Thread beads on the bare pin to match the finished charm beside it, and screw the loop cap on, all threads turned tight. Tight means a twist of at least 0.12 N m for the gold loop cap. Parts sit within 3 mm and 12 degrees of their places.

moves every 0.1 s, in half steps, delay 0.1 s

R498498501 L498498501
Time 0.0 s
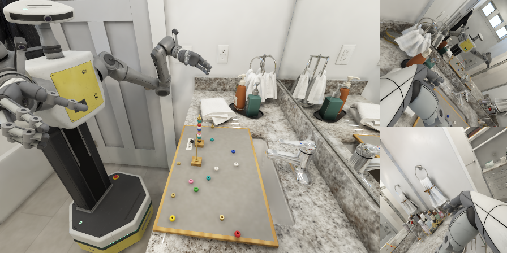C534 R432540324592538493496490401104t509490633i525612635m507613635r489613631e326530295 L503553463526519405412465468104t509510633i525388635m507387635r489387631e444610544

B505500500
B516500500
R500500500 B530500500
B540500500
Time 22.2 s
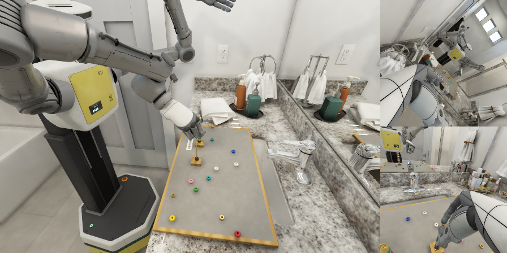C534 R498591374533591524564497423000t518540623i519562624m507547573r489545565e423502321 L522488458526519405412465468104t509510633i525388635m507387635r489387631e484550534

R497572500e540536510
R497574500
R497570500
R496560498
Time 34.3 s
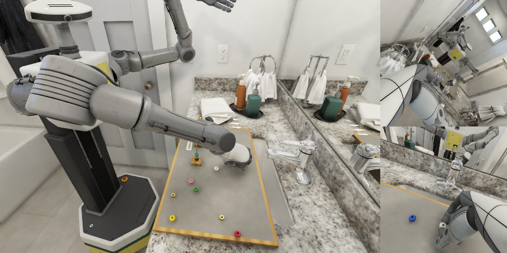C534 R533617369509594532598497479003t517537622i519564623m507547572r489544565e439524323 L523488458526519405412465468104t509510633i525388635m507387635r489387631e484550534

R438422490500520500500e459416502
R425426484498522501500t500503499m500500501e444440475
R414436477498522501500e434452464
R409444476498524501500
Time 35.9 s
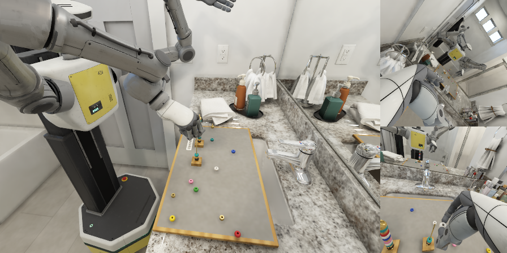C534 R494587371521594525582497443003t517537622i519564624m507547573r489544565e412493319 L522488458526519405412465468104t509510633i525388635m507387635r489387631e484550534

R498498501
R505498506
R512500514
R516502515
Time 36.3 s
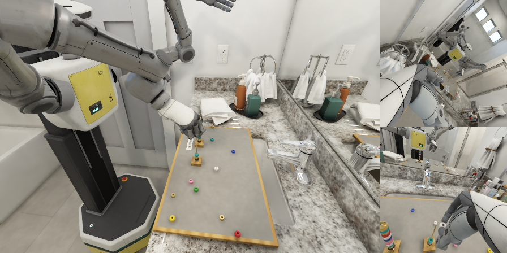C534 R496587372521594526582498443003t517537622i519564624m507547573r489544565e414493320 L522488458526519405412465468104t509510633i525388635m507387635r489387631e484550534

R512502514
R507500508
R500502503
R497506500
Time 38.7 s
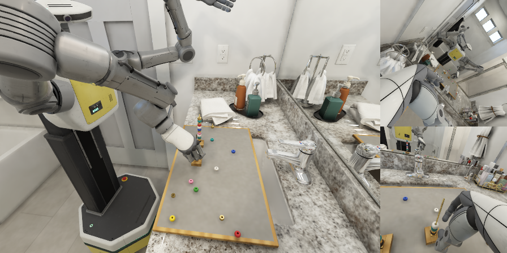C534 R495610369528594521567497426009t517533622i518569624m507547580r489543570e429506323 L522488458526519405412465468104t509510633i525388635m507387635r489387631e484550534

R481506472503554497500e526512520
R481508469502554496500
R481512466500552497500
R484512466500552497500
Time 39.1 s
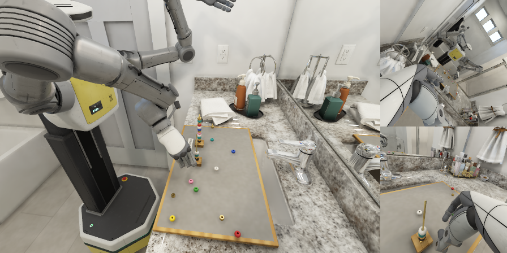C534 R492611362536593511534497406009t517533622i518569624m507547580r489543571e433509326 L522488458526519405412465468104t509510633i525388635m507387635r489387631e484550534

R486512469500552497500
R488510474499554496500
R492508478499554496500
R495508486499552496500e531522526
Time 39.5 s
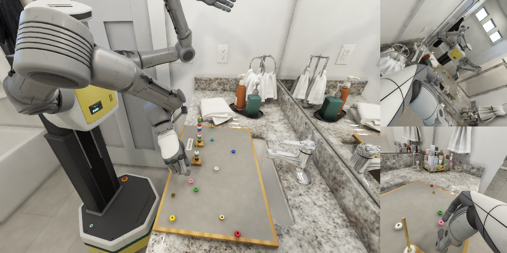C534 R490614356540591496496497400009t517533622i518569624m507547580r489543571e439513330 L522488458526519405412465468104t509510633i525388635m507387635r489387631e484550534

R496508490499550496500
R500510494499542496500
R502510499500530497500
R500508500500516500500
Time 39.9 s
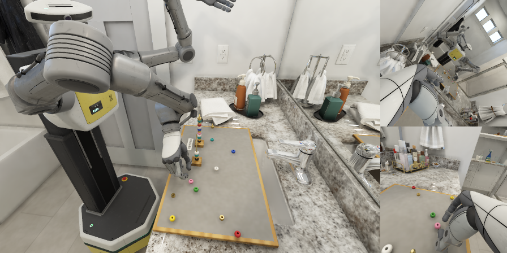C534 R490616354540590483467497406009t517533622i518569624m507547580r489543571e444518334 L522488459526519405412465468104t509510633i525388635m507387635r489387631e484550534

R499502498500506500500
hold
hold
hold
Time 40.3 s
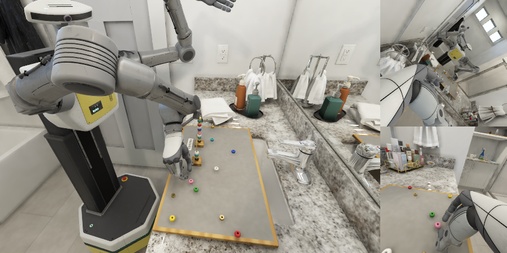C534 R490616354539590482464497407009t517533622i518569624m507547580r489543571e444518335 L522488458526519405412465468104t509510633i525388635m507387635r489387631e484550534

hold
R504502489
R510508481
R510514478
R507516483
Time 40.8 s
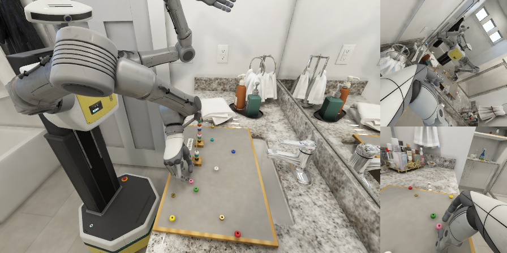C534 R492618352539590482464497407009t517533622i518569624m507547580r489543571e444520333 L522488459526519405412465468104t509510633i525388635m507387635r489387631e484550534

R503518492
R500518497t500502500i500497500
R499516498t501505500i500494500
R497510500t501505500
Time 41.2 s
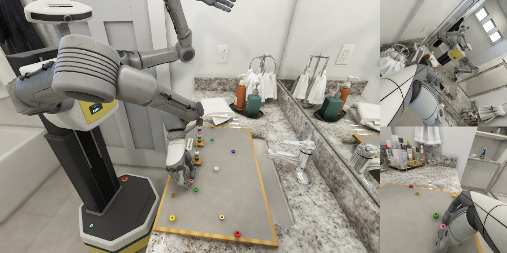C534 R493622350539590482464497407007t517534622i518567624m507547580r489543571e445522333 L522488458526519405412465468104t509510633i525388635m507387635r489387631e484550534

R497504500t501505500i501494500
Rt500501499i500497498
Rt500503498i501495497m500500498r500500498
Rm500500496r500500497
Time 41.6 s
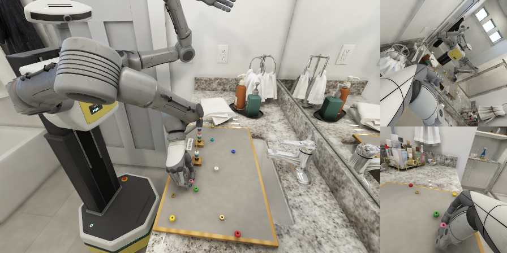C534 R493622350539590482464497407003t517537622i519564624m507547580r489543571e446523333 L522488458526519405412465468104t509510633i525388635m507387635r489387631e484550534

Rt500504500r500500497
Rt500504500m500500497r500500497
R497500500m500500497r500500497
R497490500
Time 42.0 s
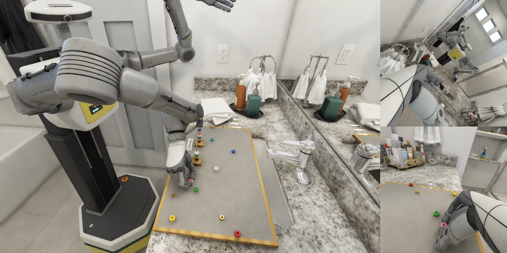C534 R493622350539590482464497407003t517537622i519564623m507547575r489543567e446523333 L522488459526519405412465468104t509510633i525388635m507387635r489387631e484550534

R497474503500496500500m500500497r500501498
R496448511502482499500t500503499i500496499
R493428519502466499500i500497499m499500500
R492418533500456500500
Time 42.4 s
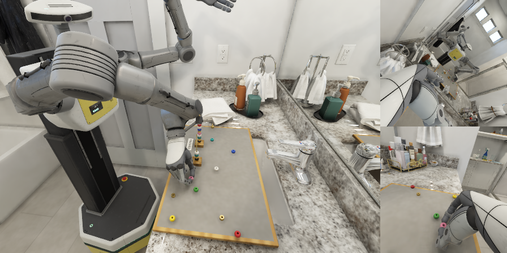C534 R493615352541590486472498404003t517537622i519564624m507548572r489544564e441515331 L523488458526519405412465468104t509510633i525388635m507387635r489387631e484550534

R493420543500452500500m500500501r500500501e460434497
R494422553500452500500
R495424561500452500500
R498430558500454500500
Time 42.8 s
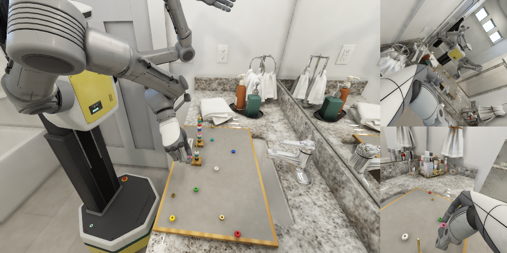C534 R492599362543590500506497400003t517537622i519564624m507547573r489544565e432502331 L522488458526519405412465468104t509510633i525388635m507387635r489387631e484550534

R500438548500458500500m500500501
R505454536502470499500
R507470523502482499500
R505486512
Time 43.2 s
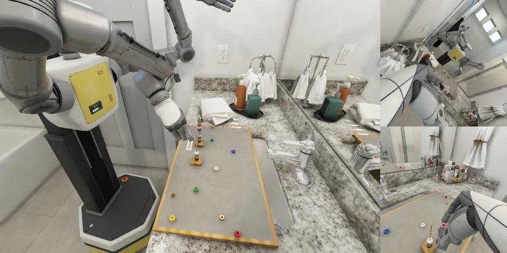C534 R492588372542590511532497405003t517537622i519564624m507547573r489544565e427497330 L522488458526519405412465468104t509510633i525388635m507387635r489387631e484550534

hold
hold
hold
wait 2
R508498501
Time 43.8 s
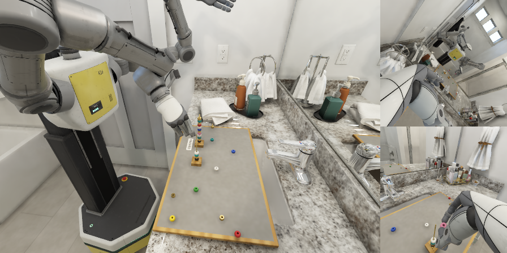C534 R493587373541590512534498406003t517537622i519564624m507547573r489544565e427497330 L522488458526519405412465468104t509510633i525388635m507387635r489387631e484550534

R520500501500498500500
R523502501
R518502500
R508502501
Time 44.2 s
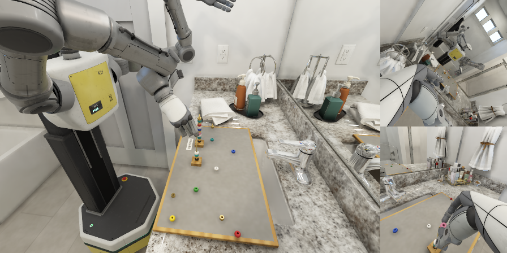C534 R497587374541590513534498406003t517537622i519564624m507547573r489544565e429498331 L522488458526519405412465468104t509510633i525388635m507387635r489387631e484550534

R503502500
R497506500
R497512500
R497528500e516512510
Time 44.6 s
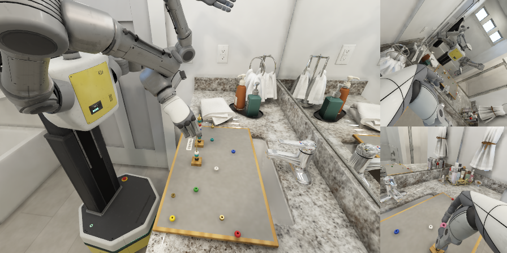C534 R498588374541590513534497406003t517537622i519564624m507547573r489544565e430499331 L522488458526519405412465468104t509510633i525388635m507387635r489387631e484550534

R499544498
R499560498
R496568498
R496562498
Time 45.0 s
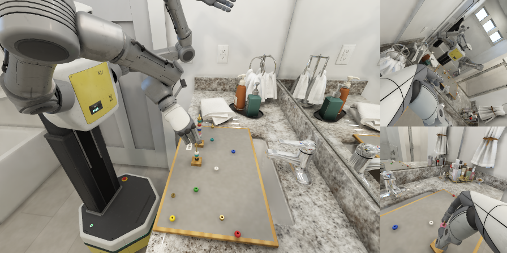C534 R498599374541590513535498406003t517537622i519564624m507547573r489544565e436505333 L522488459526519405412465468104t509510633i525388635m507387635r489387631e484550534

R496548498t500502499i500498499
R497526500t500501500i500499500
Rt500499500i500501500
hold
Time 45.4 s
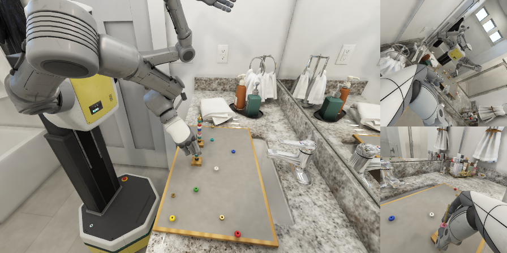C534 R498608374541590513534498406004t517537622i518565624m507547573r489544565e439509334 L522488458526519405412465468104t509510633i525388635m507387635r489387631e484550534

Rt500499500
R499500498t500499500i500501500
Rt500497500i500503500
hold
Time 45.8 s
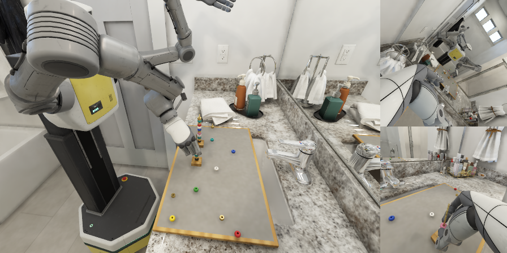C534 R498608374541590513534497406006t517535622i518566624m507547573r489544565e439509334 L522488458526519405412465468104t509510633i525388635m507387635r489387631e484550534

R496498498m500500503r500499503
R489496491m500500505r500499504
R477494477m500500505r500499504
R473496454r500500503
